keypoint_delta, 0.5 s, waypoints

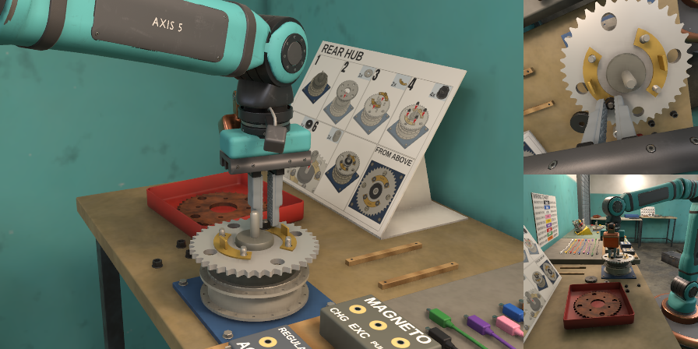R 6 335 812, 0 100 0, -94 0 -35, 12. Base. Camera 438, 0 32 95, 100 0 0

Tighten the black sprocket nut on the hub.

R501500500484501476513501524 B500500500
